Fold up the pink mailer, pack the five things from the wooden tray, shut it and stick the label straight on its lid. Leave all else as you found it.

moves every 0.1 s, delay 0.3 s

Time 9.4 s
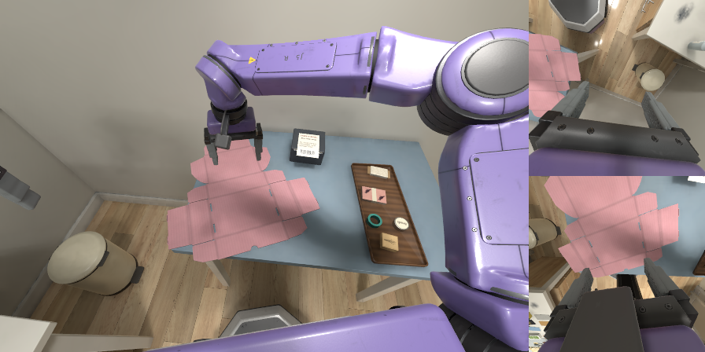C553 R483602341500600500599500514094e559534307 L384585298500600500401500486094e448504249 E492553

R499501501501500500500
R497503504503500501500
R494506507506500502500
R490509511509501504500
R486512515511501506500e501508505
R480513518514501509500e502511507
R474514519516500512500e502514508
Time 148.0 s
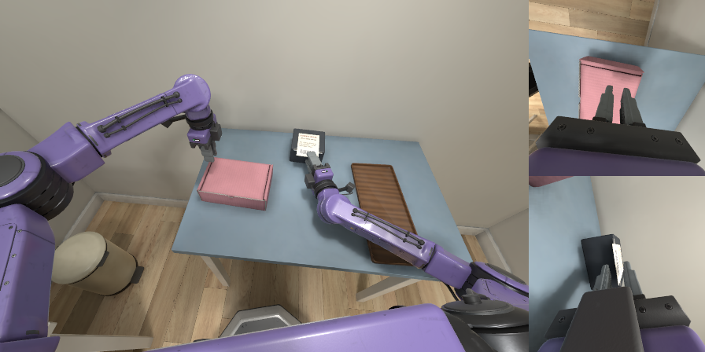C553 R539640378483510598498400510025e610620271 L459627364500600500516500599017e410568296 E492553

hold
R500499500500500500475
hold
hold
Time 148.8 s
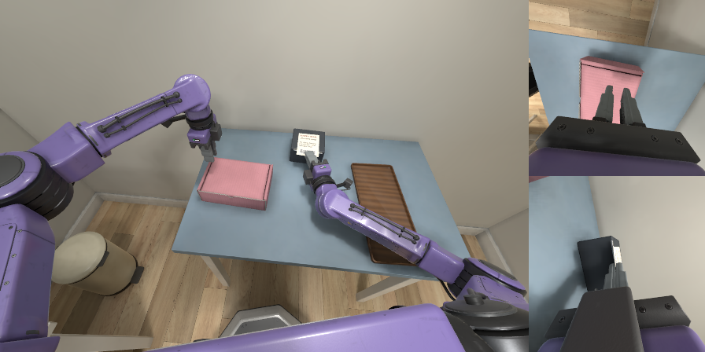C553 R538639381483509598499400509000e609621272 L459627364500600500516500599017e410568296 E492553

R499489497
R496476493
R485466485
R471466476e496502504
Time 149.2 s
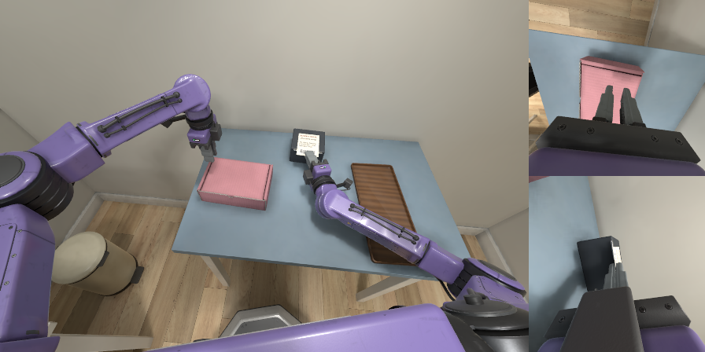C553 R538639381483509598499400509000e609620272 L459627364500600500516500599017e410568296 E492553

R456476472e482515505
R446488471e471526505
R441497470e463531504
R439501469e458532503
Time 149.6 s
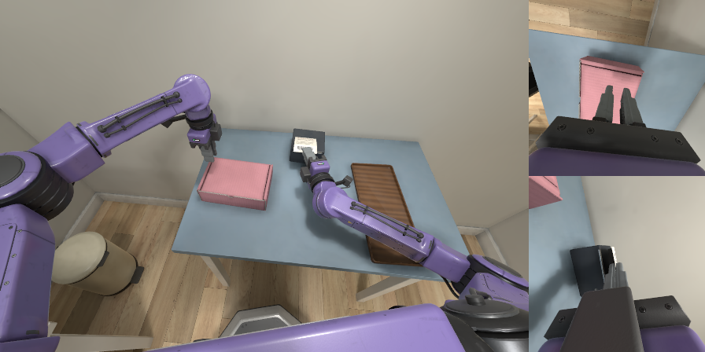C553 R531629375483510598498400510000e609620273 L459626364500600500516500599017e410568296 E492553

R438502468e454531501
R438502468500499500500e451529499
R438503468
R438503468
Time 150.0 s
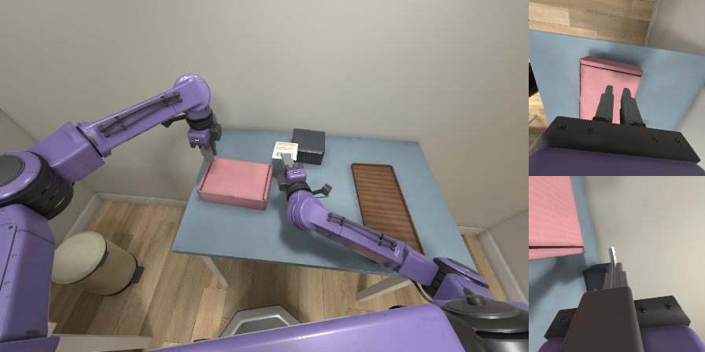C553 R512629365483510598498400510000e596630274 L459627364500600500516500599017e410568296 E492553

R438502468
R440502469e446517493
R448501473e453512492
R459501478e462508492
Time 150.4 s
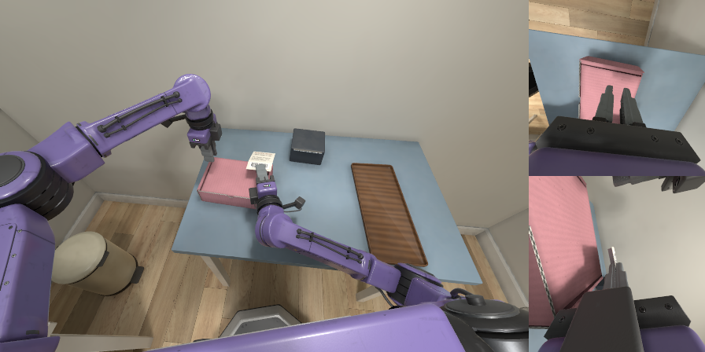C553 R492630354483510598498401510000e579638273 L459627364500600500516500599017e410568296 E492553

R474500486
hold
hold
hold
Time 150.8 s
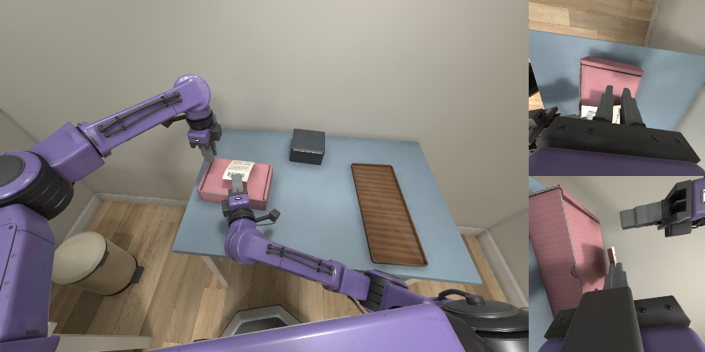C553 R477630347483510598498401510000e566641271 L459627364500600500516500599017e410568296 E492553

hold
R501505501 L514504500
R501510502 L530510500500501500500
R502517503 L548518500e533510512
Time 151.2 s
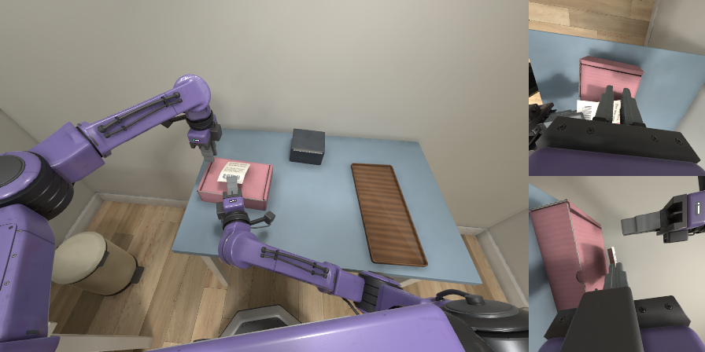C553 R476630346482510598498401510000e565641271 L459627364500600500516500599017e410568296 E492553

R502520504 L556525500e539514512
R502519504500501500500 L547534499500501500500e534518510
R501515503e500500501 L531540499e525521506
R500509501e500501499 L515535499
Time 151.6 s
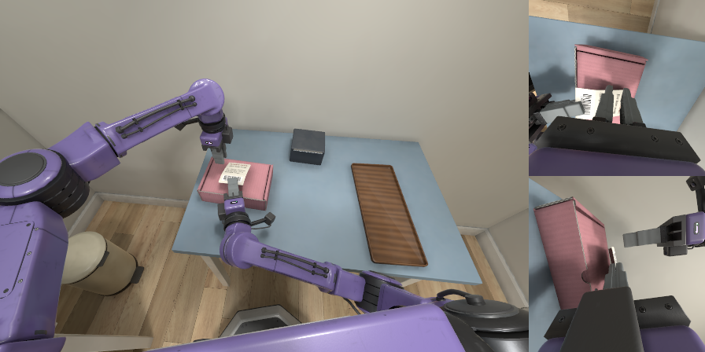C553 R476635347482510598498401510000e566641271 L471631364500600500517500599017e419570299 E492553

R499505500500500500512 L506525500
R500501500 L502513500
R501497498
R503497488
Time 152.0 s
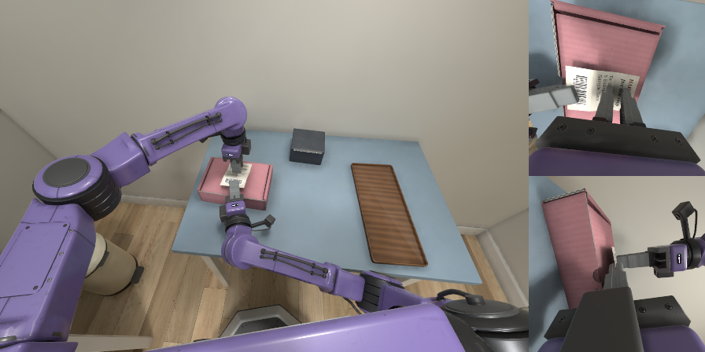C553 R476638348483510598498400510008e566641271 L479642364500600499517501599017e425576300 E492553

R507495477
R520489472
R535481475e533500482
R548475486e543495486
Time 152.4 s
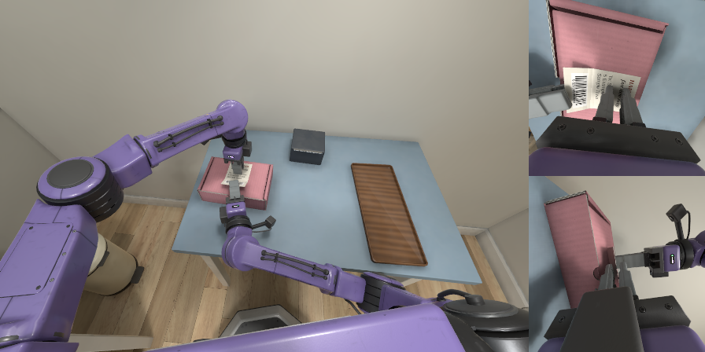C553 R477637345483510598498400510012e567642270 L479642364500600500517500598016e426576301 E492553

R556472496500501500507e549490490 L501504500
R560475508500503500500e549485497 L500497497
R562479518500505500509e548481501 L499489492
R563484526500508500500e544479503 L497487478
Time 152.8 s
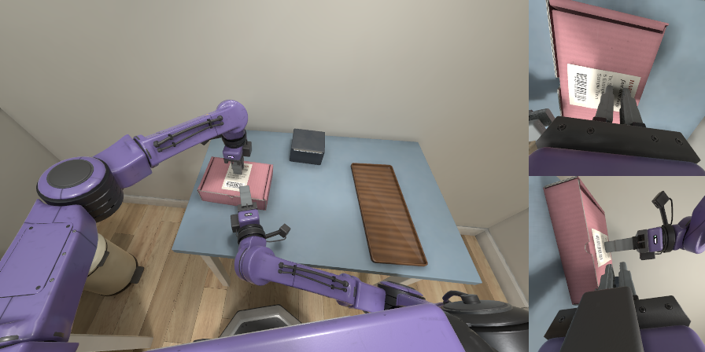C553 R490630339483510598498401510019e580641266 L479642364500600500517500599016e425576301 E492553

R563486529501509500507e541477504 L493490465
R562488530501509500500e540473506 L493500461
R560489530501509500506e542466513 L493510467
R552492527500508500500e536466514 L496514479
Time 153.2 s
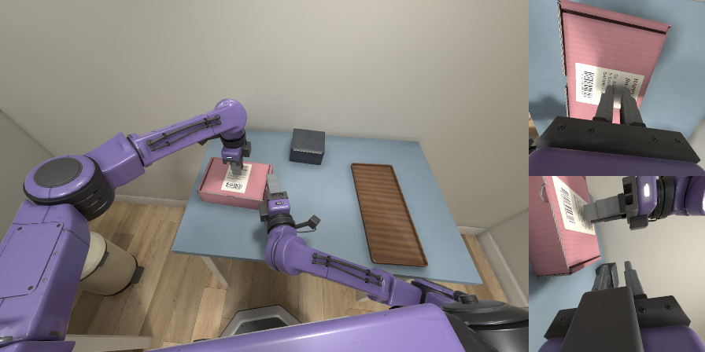C553 R510625345489511599499401510035e594634265 L478640358500600500517500598017e419573299 E492553

R542494522500507500500e529469514 L498514490
R526496514 L499509496
hold
R504499503
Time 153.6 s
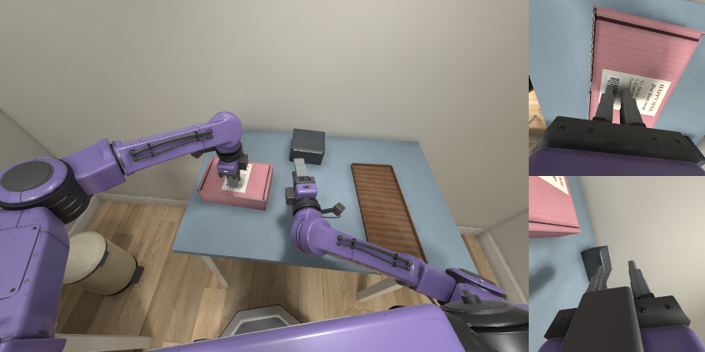C553 R527622353498510599500400510041e607624269 L476643350500600500517500599017e413574297 E492553

hold
hold
R500500500
hold
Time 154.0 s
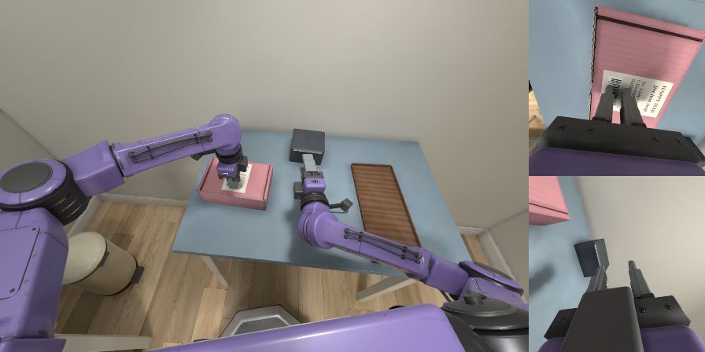C553 R531621355500510600500400510041e609621271 L476643350500600501517499599017e413574297 E492553

hold
L499492499
L497478499499500500507
L487462500e489480495
L473453501500500500509e479479490
L458457501e471480485
L446464502500500500504e465486481
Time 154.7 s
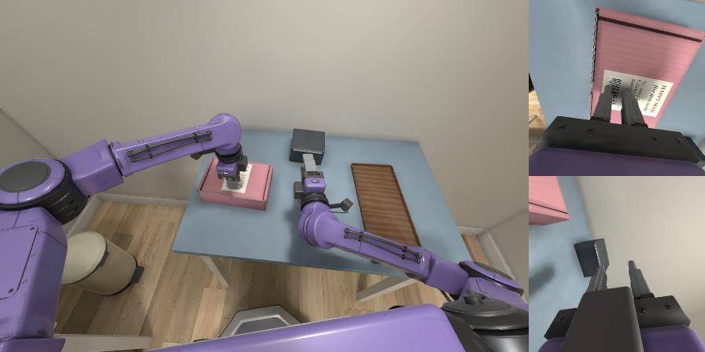C553 R531622355500510600500400510041e609621270 L476639350500600500517500598024e411570296 E492553

L440471502e464488478
L437473503499500500505e465492477
L437474502e468492476
L438474502499500501507e472492477
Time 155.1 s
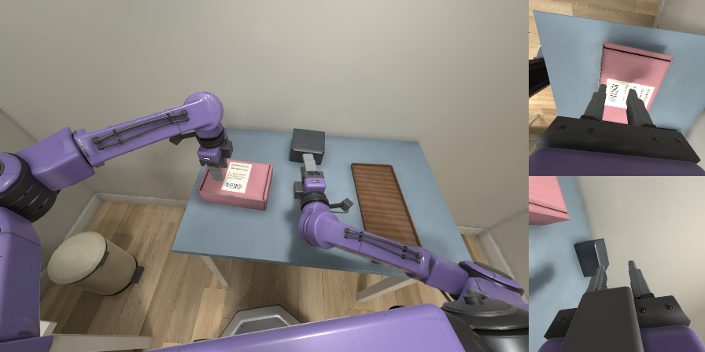C553 R531621355500510600500400510041e609621271 L463626350500600501517499599037e401565291 E492553

L446478501e477495480
L457482501e483496484
L473489501e490497490
hold
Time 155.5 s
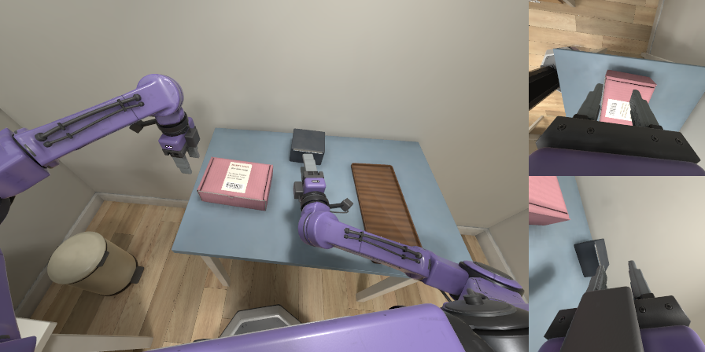C553 R531621355500510600500400510041e609621271 L442618351500600500517500599049e391563283 E492553

L496498500500500500500
hold
L500500500
hold
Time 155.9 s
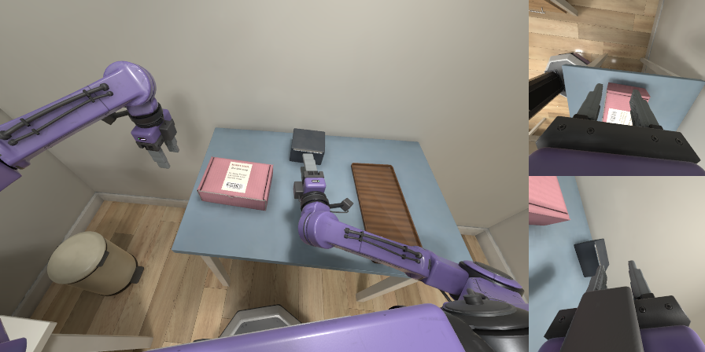C553 R531621355500510600500400510041e609621271 L434614351500600500517500598049e389562281 E492553

hold
hold
hold
hold
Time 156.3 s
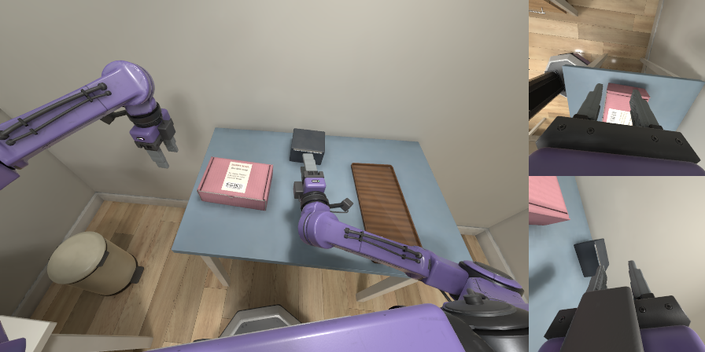C553 R531621355500510600500400510041e609621271 L434614352500600500517500598049e389562281 E492553

hold
hold
hold
hold
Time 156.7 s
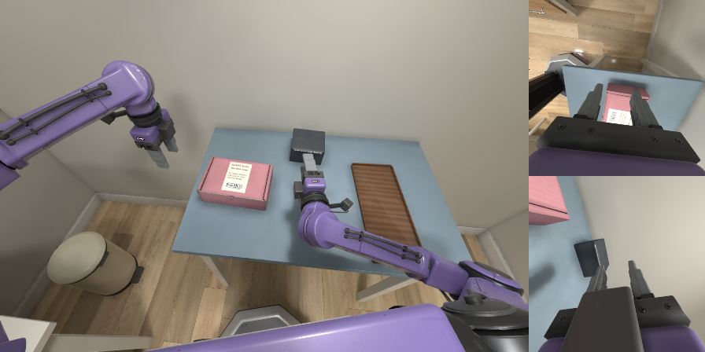C553 R531621355500510600500400510041e609621271 L434614352500600500517500598049e389562281 E492553

done
